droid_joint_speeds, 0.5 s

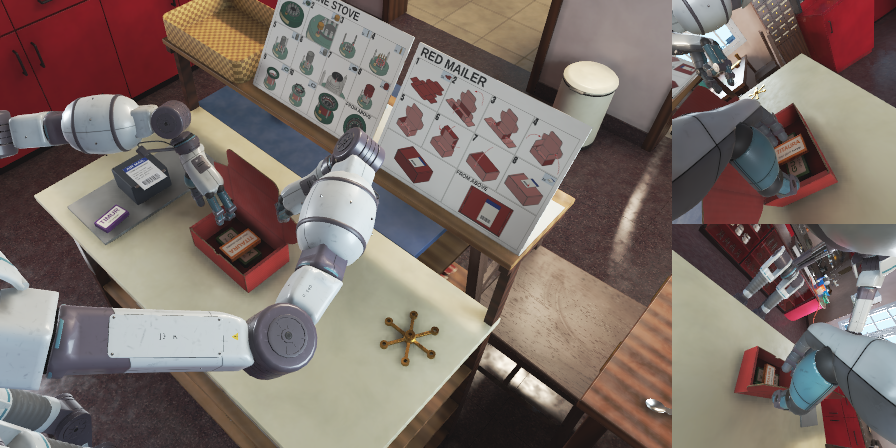R joints 69 34 -51 73 104 -105 -129, 704 -169 238, 14 40 -91, -93 37 2, 21, tips 21 29 153, 22 87 155, 9 55 93. L joints 57 39 -56 97 84 -68 -47, 620 73 136, 0 -2 -100, -2 100 -2, 67, tips 21 -14 153, 30 -101 155, 6 -101 154. Torso joints 546. Base. Camera 84 -883 1302, 47 45 -76, 69 -73 0

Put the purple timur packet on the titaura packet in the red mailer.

[0.00, 0.00, 0.00, 0.00, 0.00, 0.00, 0.00, 0.82, 0.000, 0.000, 0.000, 0.000, 0.000, 0.000, 0.000, 0.000, 0.000, -0.18, 0.49, 0.16, 0.20, 0.24, 0.06, -0.17, 0.44, 0.000, 0.000, 0.000, 0.000, 0.000, 0.000, 0.000, 0.000, 0.000, 0.001, 0.000, 0.000, 0.000]
